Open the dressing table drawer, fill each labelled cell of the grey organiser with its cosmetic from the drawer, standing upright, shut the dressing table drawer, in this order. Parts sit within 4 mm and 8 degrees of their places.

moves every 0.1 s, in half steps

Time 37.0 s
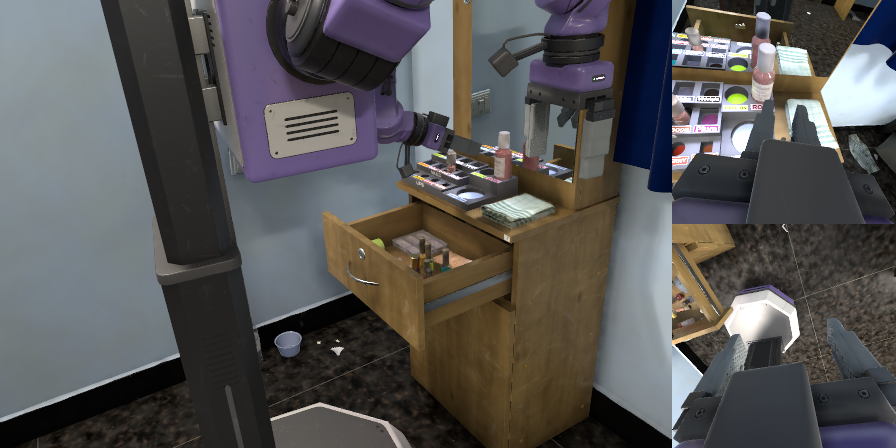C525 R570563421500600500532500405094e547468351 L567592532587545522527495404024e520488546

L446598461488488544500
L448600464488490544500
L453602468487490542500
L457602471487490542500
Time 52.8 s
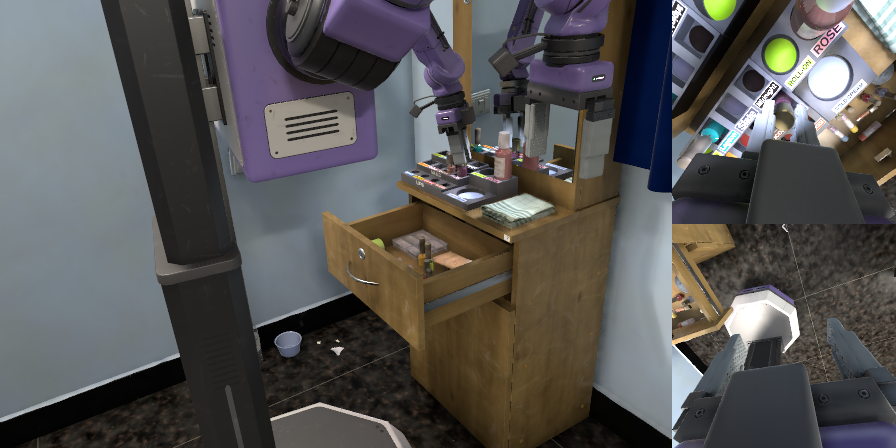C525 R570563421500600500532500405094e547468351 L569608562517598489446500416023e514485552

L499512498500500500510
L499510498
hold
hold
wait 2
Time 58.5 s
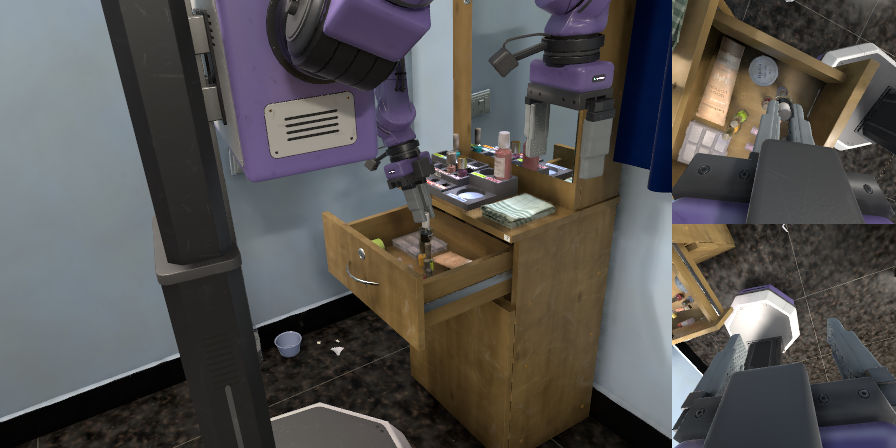C525 R570563421500600500532500405094e547468351 L538616507524594475428500431014e517485548

L538424569501452502500
L541432571501452502500
L545436573501452502500
L550442577500454500500
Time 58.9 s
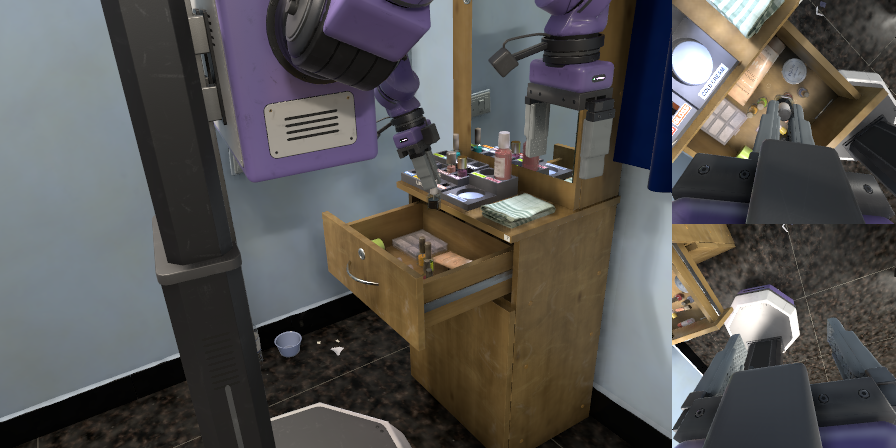C525 R570563421500600500532500405094e547468351 L545603520529594483451499413014e508472548

L552446580500454500500
L556452583502454499500
L559458583502454499500
L562464584502454499500
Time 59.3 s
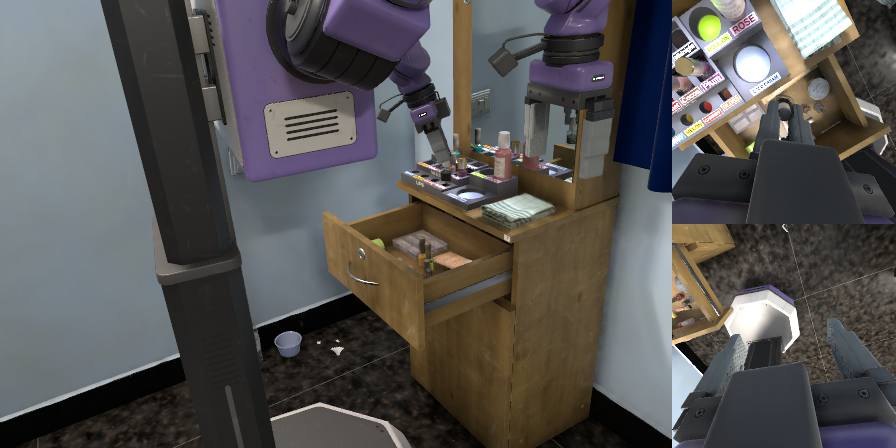C525 R570563421500600500532500405094e547468351 L554594534533594492478500403014e505465544

L562470584500452500500
L563476586500452500500
L563482586500452500500
L566490586500454500500
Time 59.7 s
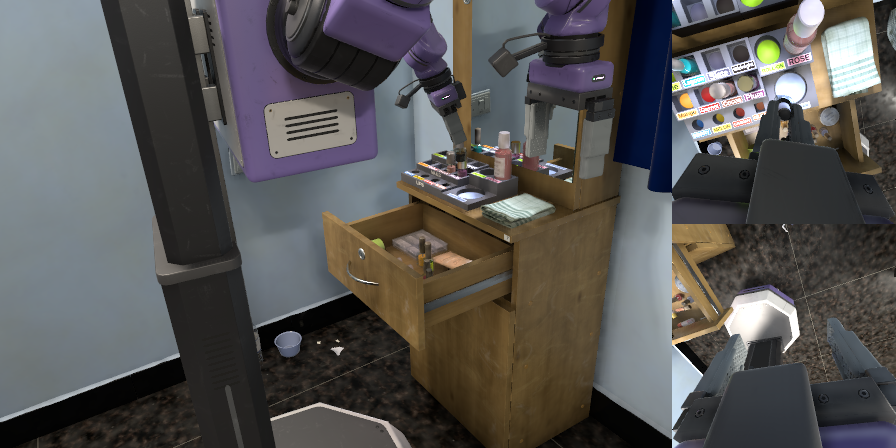C525 R570563421500600500532500405094e547468351 L565590550534594502507499400014e509464538

L565500584502454499500
L560518581503456501500
L553534570502456499500
L537544550500464500500
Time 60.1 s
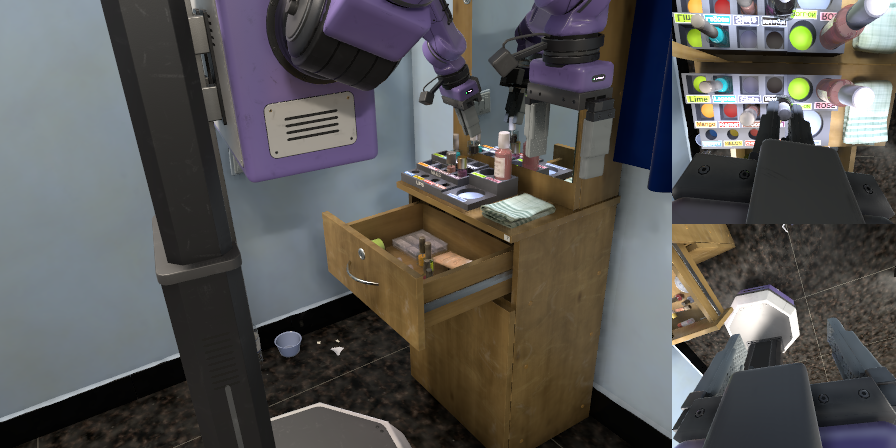C525 R570563421500600500532500405094e547468351 L576592564532594511534500406014e518471532

L520546530500472500500
L506532513502484499500
L501516504502492499500
hold
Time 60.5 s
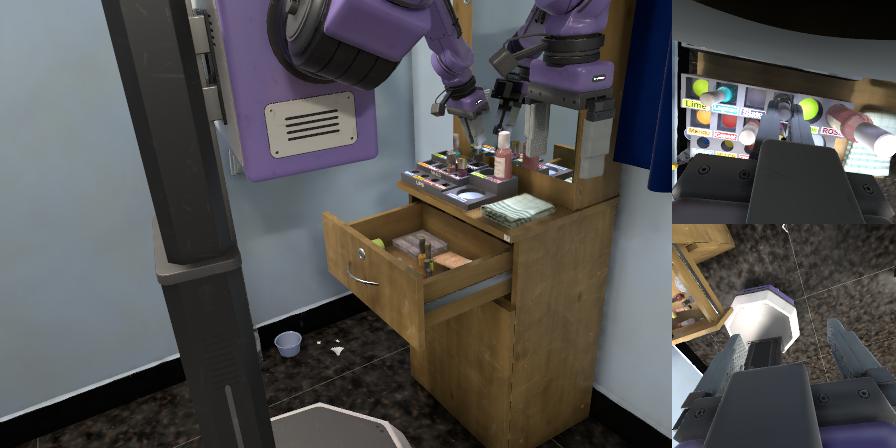C525 R570563421500600500532500405094e547468351 L579598568530594516546500411014e523478531

hold
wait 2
L499504498
L501508497
L501512497501500502500
